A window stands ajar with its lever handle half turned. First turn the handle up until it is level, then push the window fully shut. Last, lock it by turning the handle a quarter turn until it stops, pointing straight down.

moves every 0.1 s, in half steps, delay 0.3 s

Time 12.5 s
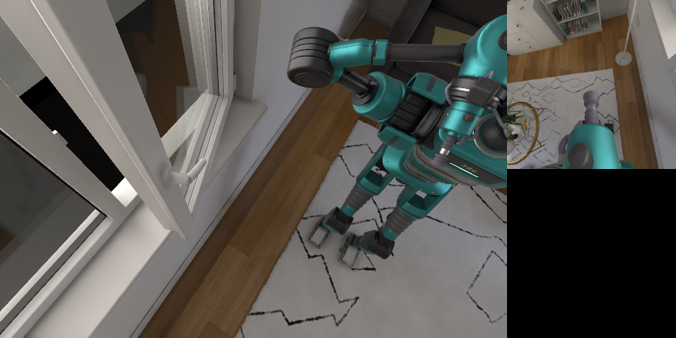C564 R579600302474567431409507542040e536607364

hold
R496502500502500501500
R488506500503502502500
R471514501508504507500
R455522501512508512500
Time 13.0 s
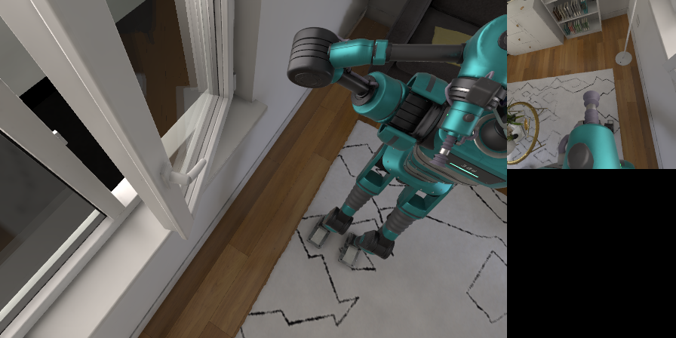C564 R578600302473567431409507542040e536607364

R436532501518510516500
R419540502524512519500e491522523
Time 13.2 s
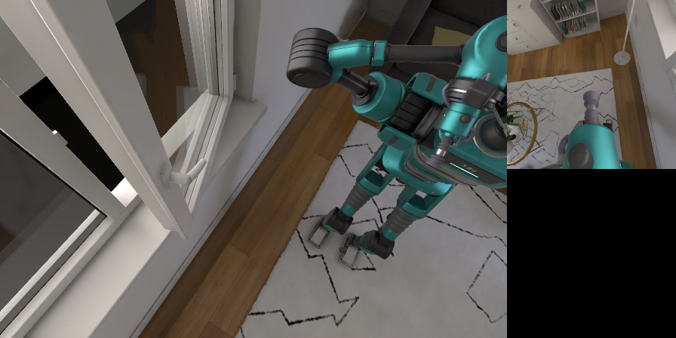C564 R577601302472568432410505543040e536608364

R406546504526516523500e491522534
R403548507526518527500e491524530
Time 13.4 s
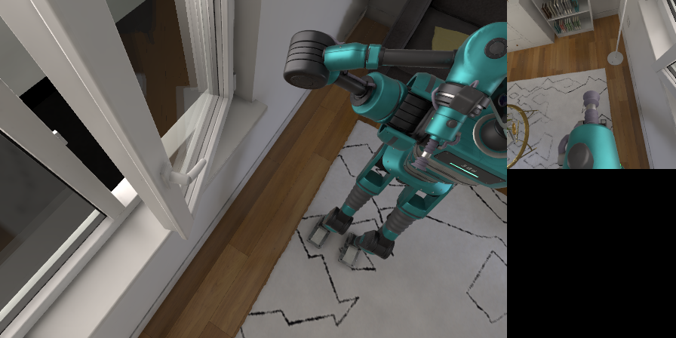C564 R571603302466570437411498546040e535610365

R403552507527518528500e490528524
R402554508526516530500e490534517
